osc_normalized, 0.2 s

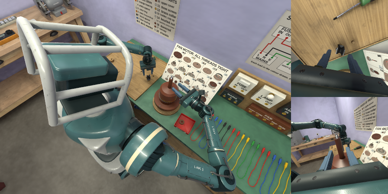R 445 -94 262, 14 99 0, 99 -14 0, 41. L 517 203 100, 0 0 -100, 80 -60 0, 53. Base. Camera -10 -288 928, 36 37 -85, 67 -74 -3

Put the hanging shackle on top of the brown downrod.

[0.000, 0.000, 0.000, 0.000, 0.000, 0.000, 0.26, 0.010, -0.010, -0.057, -0.001, 0.001, -0.011, 0.04, 0.000, 0.000, 0.000]
